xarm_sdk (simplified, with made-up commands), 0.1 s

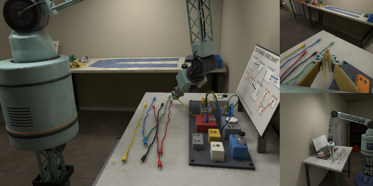R 418 -569 54, 64 38 -66, 50 -86 -1, 12. Base. Camera -886 -612 501, 93 18 -31, 17 -98 -5
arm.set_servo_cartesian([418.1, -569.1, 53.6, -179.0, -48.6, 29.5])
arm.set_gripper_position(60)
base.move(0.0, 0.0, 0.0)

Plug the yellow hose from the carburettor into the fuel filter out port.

arm.set_servo_cartesian([422.5, -568.2, 97.5, -174.2, -40.7, 27.6])
arm.set_gripper_position(1)
base.move(0.1, 0.0, 0.0)
